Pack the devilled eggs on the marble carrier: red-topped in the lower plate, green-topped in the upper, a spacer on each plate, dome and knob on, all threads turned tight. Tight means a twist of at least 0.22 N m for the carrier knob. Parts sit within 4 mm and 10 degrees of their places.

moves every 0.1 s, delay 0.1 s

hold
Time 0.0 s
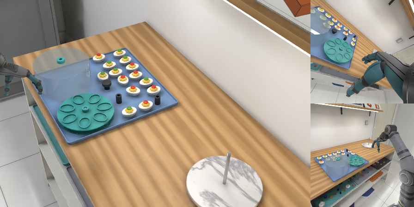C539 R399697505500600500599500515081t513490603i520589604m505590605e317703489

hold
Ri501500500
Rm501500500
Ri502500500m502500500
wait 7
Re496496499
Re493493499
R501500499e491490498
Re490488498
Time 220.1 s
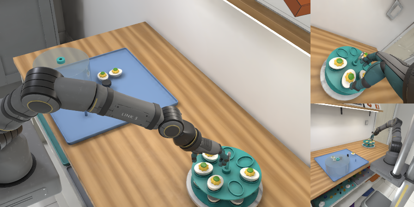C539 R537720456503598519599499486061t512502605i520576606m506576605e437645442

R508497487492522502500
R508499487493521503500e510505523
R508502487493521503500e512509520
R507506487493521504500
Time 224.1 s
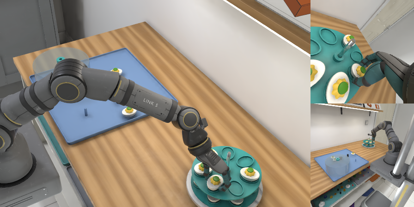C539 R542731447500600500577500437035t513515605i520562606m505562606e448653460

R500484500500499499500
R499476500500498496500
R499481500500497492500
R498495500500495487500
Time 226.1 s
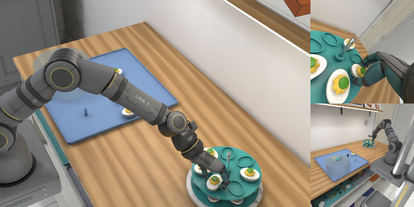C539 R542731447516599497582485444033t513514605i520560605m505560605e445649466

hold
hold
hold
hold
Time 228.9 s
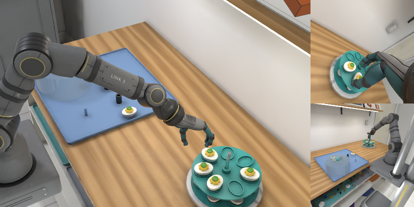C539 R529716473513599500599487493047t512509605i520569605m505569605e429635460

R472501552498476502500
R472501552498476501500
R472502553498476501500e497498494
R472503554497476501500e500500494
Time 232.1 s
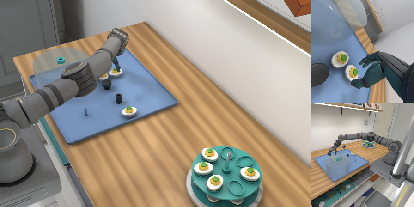C539 R459740602518598510450500587047t512509605i520569605m505569605e444683501

hold
hold
hold
R501498498
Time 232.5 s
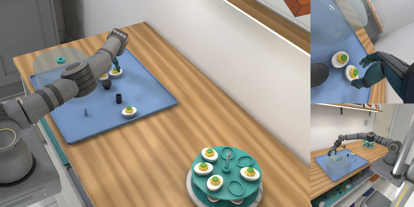C539 R459740602518598510450500587047t512509605i520569605m505569605e444683501

hold
hold
hold
R500504499
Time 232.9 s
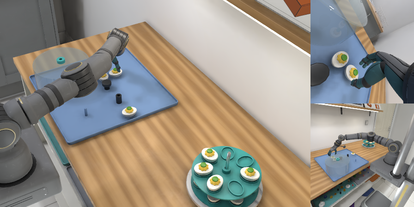C539 R459740602518598510450500587047t512509605i520569605m505569605e445683501

R500509499
R500514499
R500515499
R500515499
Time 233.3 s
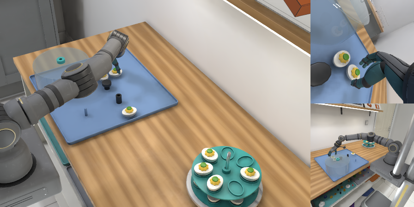C539 R459742601518598510450500587047t512509605i520569605m505569605e445684501

R500512499
R501508499
hold
hold
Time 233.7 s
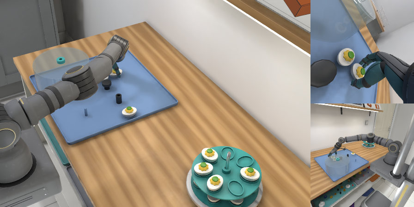C539 R459747601518598510450500587047t512509605i520569605m505569605e445686501

hold
hold
Rt500506500i500495500m500495500
hold
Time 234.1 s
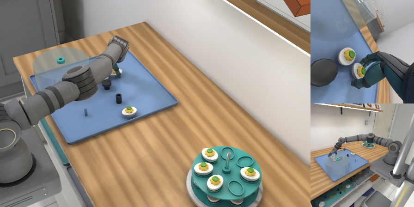C539 R459747601518598510450500587047t512509605i520569605m505569605e445686501

Ri500495500m500495500
Ri500499500m500499500
Rt500503499i500499500m500499499
Rt500501500m500499500
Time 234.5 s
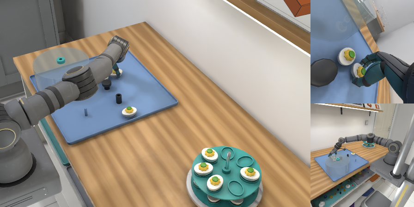C539 R459747601518598510450500587037t513514605i520564605m505564605e445686501

Rt500502500i500499500m500498500
hold
R500496500i500498500
R500491499t500502500m500498500
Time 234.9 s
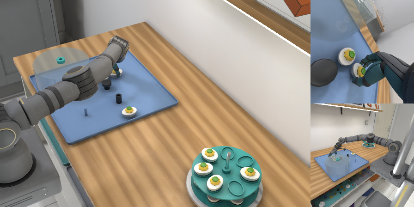C539 R459747601518598510450500587035t513516605i520563605m505563605e445686501

R501482498500502500500
R504473494500504500500t500503500
R510467487500509500500i500499500m500498499
R517467478500516500500i500498500e511467474
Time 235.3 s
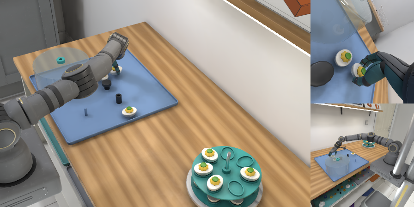C539 R459742601518598510452500588034t513516605i520562605m505563605e445683500

R523470469500521500500m500498500e512463467
R528475463500523500500e509462464
R532479458500523500500e504461464
R534482456500524500500
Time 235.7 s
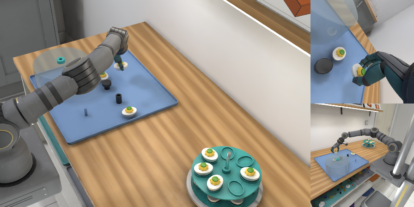C539 R466732592520598506472500596033t513516605i520561605m505562605e449671490

R536484454500524501500
R537485453500524501500
R538487452500524500500
R538488451499524500500
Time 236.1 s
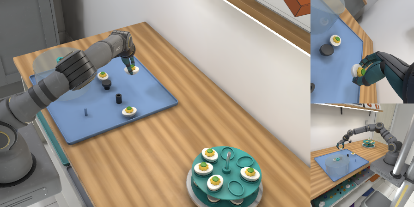C539 R478727577521598501499500600033t513516605i520561605m505562606e448658479

R538489450499524500500
R539489450499524500500
R539490450500524500500
R540491449500524500500e491486484
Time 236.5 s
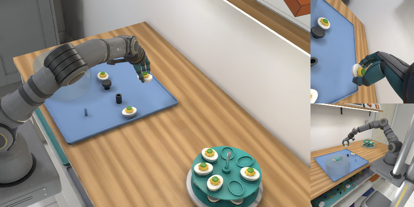C539 R491723560520598494527500596033t513516605i520561605m505562606e443649472

R540492449500524500500
R540494448499524500500
R540494449500524500500
R540494449500524500500
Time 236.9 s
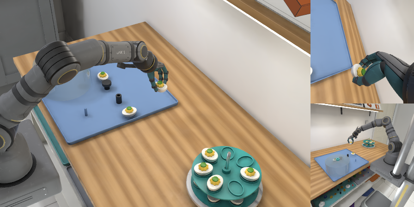C539 R505720543517598489553500585033t513516605i520561605m505562606e440645467

R540495449500524500500
R540496449499523500500
R540497450499523500500
R540498450499524500500
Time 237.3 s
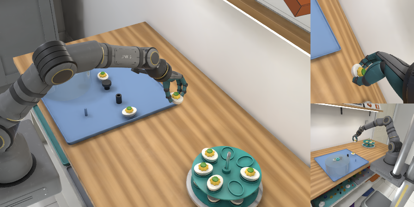C539 R518719525513598485575500566033t513516605i520561605m505562606e439644465

R539499450500524499500
R539499451500524499500e511511498
R538501451500524499500e514515498
R538501452499524500500
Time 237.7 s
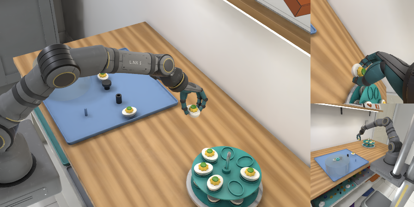C539 R532718509509598481590500543033t513516605i520561605m505562606e442646464

R537503453499524500500
R536504455499524500500
R534507457500524499500
R532509460500524499500
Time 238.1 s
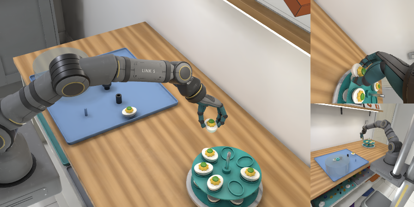C539 R544719492502598479599501516033t513516605i520561605m505562606e448653465

R527512466500522499500
R521515473499519499500
R513514482499513499500
R507509491
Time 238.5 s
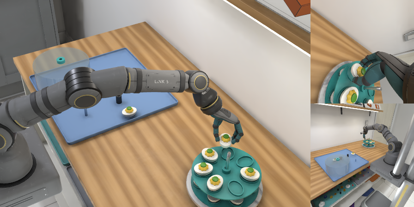C539 R554723480497598480599501490033t513516605i520561605m505562606e454665467

R503504496500503500500
R501501499500501500500
hold
hold
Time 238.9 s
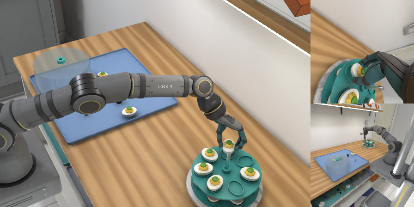C539 R555726478496598479599500483033t513516605i520561605m505562606e456670468

hold
hold
hold
hold
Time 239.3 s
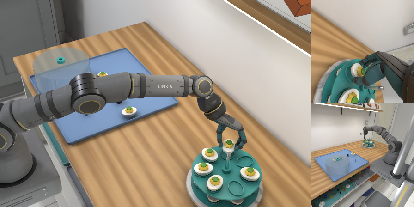C539 R555726478496598479599500483033t513516605i520561605m505562606e456670468

hold
R500503500501498499500
R500507500503497498500
R500509499503497498500
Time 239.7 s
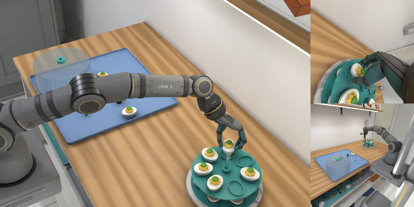C539 R555726478497598479599500484033t513516605i520561605m505562606e456669468

R500510499502498498500
R500510500
R500508500
R500505500
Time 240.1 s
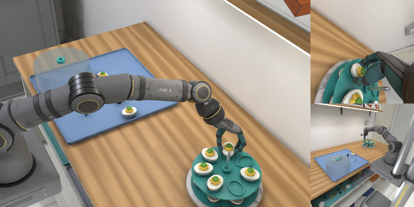C539 R556729478499598482599498486033t513516605i520561605m505562606e455668466

hold
R500501500
hold
hold
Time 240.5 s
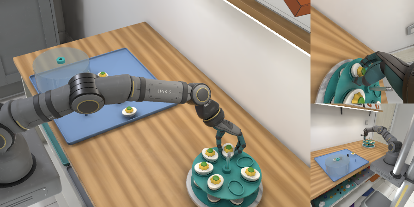C539 R556731478500598482599498486033t513516605i520561605m505562606e456668466

hold
hold
hold
R500498500
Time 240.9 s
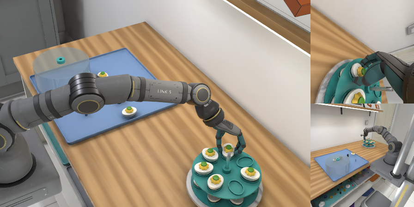C539 R556731478500598482599498486033t513516605i520561605m505562606e456668467

R500496499
R500495499
hold
R500498499
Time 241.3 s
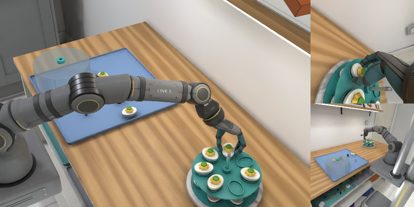C539 R556730478500598482599498486033t513516605i520561605m505562606e455668466

R500500499
R500502499
R500504499
hold
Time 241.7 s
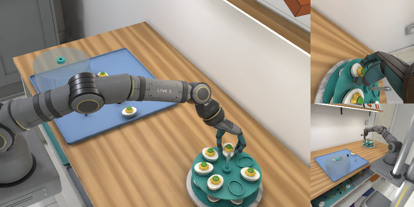C539 R556730478500598482599498486033t513516605i520561605m505562606e455668466

hold
hold
R500500500
hold
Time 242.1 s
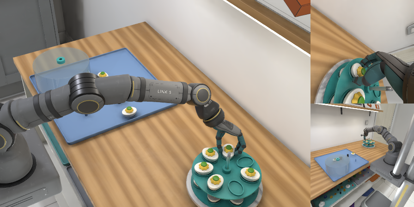C539 R556731478500598482599498486033t513516605i520561605m505562606e455668466

hold
hold
hold
hold
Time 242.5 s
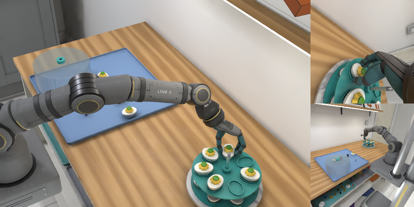C539 R556731478500598482599498486033t513516605i520561605m505562606e456668466

hold
hold
hold
hold
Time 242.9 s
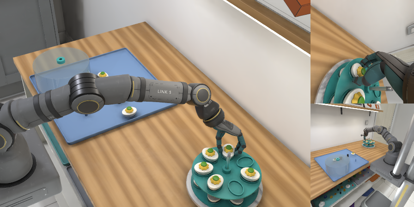C539 R556731478500598482599498486033t513516605i520561605m505562606e456668466

hold
Rt500502500
Rt500499500i500502500m500501500
Rt500495500i500505500m500505500
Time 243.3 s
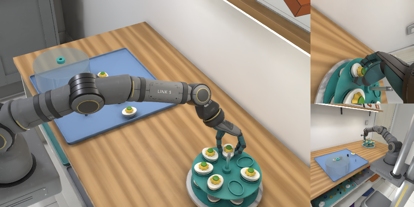C539 R556731478500598482599498486033t513516605i520561605m505562606e456668466

Rt500494500i500507500m500507500
Rt500494499
R500499500t500497500
R500494500
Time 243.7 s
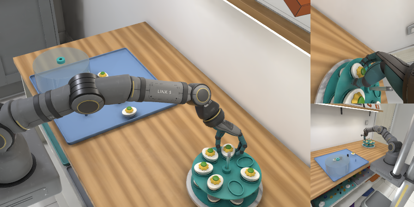C539 R556731478500598482599498486045t512511605i520568605m505568606e456668466

R500486500m500501500
R498476501
R495468505501499500500
R484467516501496500500
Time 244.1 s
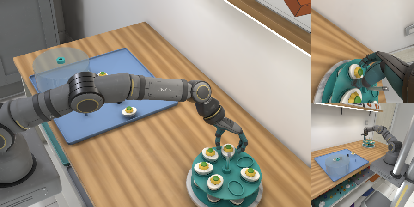C539 R556727478500598482599498486047t512509605i520569605m505569606e455667466

R472469527502493500500e479461496
R461477538502491500500e473456498
R455483543503491501500
R451490547503491501500
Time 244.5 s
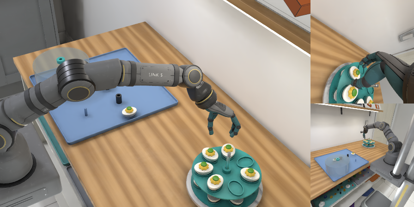C539 R548717485501599484600498493047t512509605i520569605m505569606e449655466

R450495548503491501500
R450499549502491501500
R450501548502491501500
R450503548502492501500
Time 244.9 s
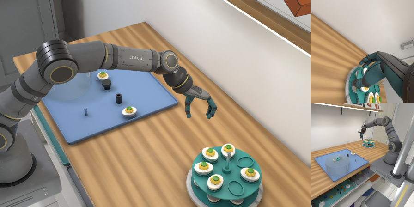C539 R531714502503599487600498504047t512509605i520569605m505569606e439644468

R451504548503492501500
R451505548503492502500
R451506548503492502500e485492509
R451507548502492501500
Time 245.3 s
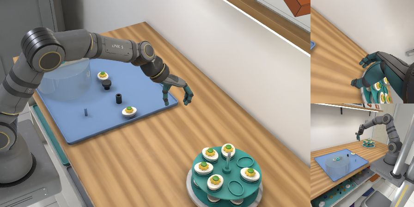C539 R515716518503599490599498513047t512509605i520569605m505569606e431638472

R451509547502492501500
R452510548502492501500
R452511547502492501500
R452512547502491501500
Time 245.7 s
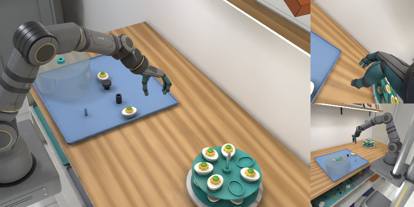C539 R498718535503600493597499523047t512509605i520569605m505569606e426636476

R452512547502491501500
R452514547503492502500
R452515547503492502500
R453517546503491502500e500510521
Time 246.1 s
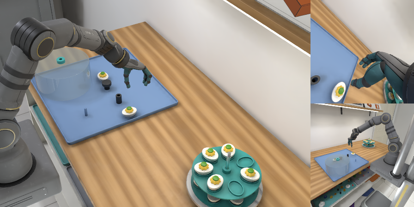C539 R481723551502600495595499532047t512509605i520569605m505569606e424637482

R454519545502491501500e501513523
R456522543502491501500
R460523539502492501500
R469524530502493501500
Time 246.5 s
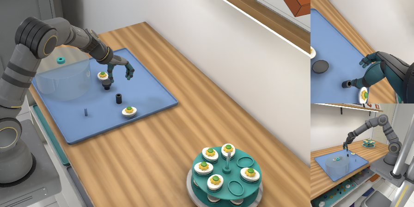C539 R465729567501600498591500542047t512509605i520569605m505569606e424641490

R479523520502494501500
R489516511
R496508504
hold
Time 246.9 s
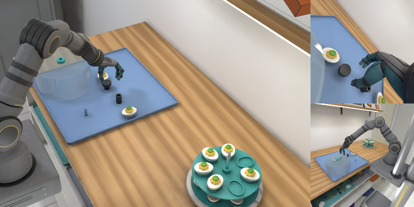C539 R457737575500600500588500548047t512509605i520569605m505569606e423646496

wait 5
R501499499
hold
hold
B500496500
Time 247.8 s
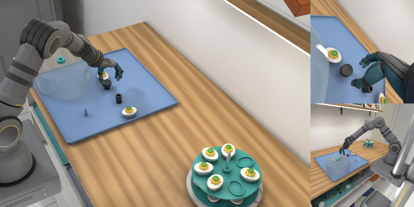C539 R456738576500600500588500548047t512509605i520569605m505569606e423646497

B500485500
B500470500
B500457500
B500448500
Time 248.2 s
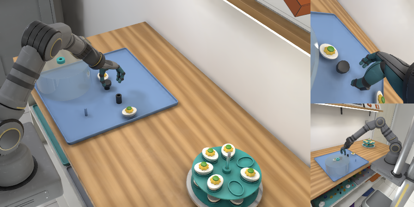C539 R459738571500600500588500548047t512509605i520569605m505569606e427646491

B500444500
B501446501
B501453501
B500465500
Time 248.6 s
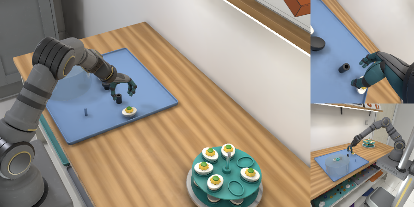C539 R471737550500600500587500548047t512509605i520569605m505569606e438646471

B500479500
hold
hold
hold
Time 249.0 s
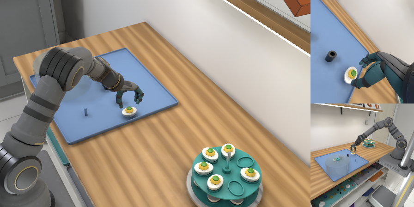C539 R477737541500600500587500549047t512509605i520569605m505569606e444646462

hold
hold
R501504499t500495500i500506500m500505500
R501508498t500493500i500507500m500507500
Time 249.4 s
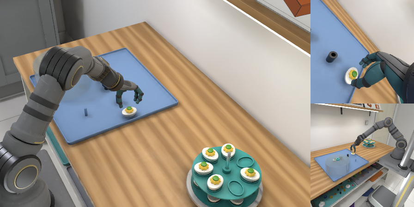C539 R476738542500600500587500549047t512509605i520569605m505569606e443646463

R501508498
hold
hold
hold
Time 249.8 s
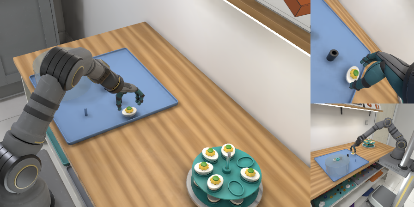C539 R476740541500600500587500549060t512503605i520575605m505576606e444647463

hold
R500505500
R500510500
R500514500
R500515500
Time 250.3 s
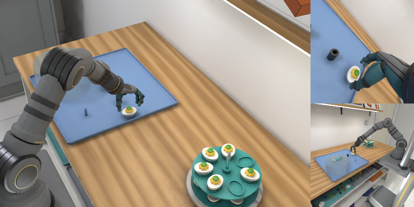C539 R476741541500600500587500548061t512502605i520576605m505576606e444647464

R501514499
R501513499
R501508499
hold
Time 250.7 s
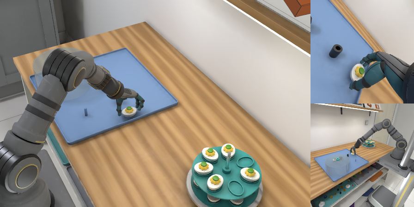C539 R476746541500600500587500549061t512502605i520576605m505576606e444650466

hold
hold
Ri500497500m500497500
Rt500506500i500495500m500495500
Rt500509500i500495500
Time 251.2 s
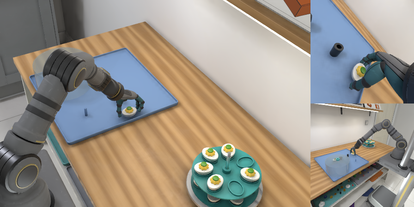C539 R476748541500600500587500549060t512502605i520575605m505576606e444650467

Ri500495500m500495500
Rt500502500i500496500m500495500
Rt500502500
Rt500501499m500499499
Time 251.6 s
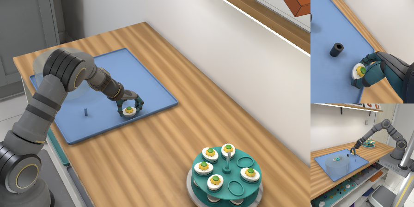C539 R476748541500600500587500549047t512509605i520569605m505570606e444650467

hold
Rt500502500i499498500m500499500
R500494499m500498500
R501487499
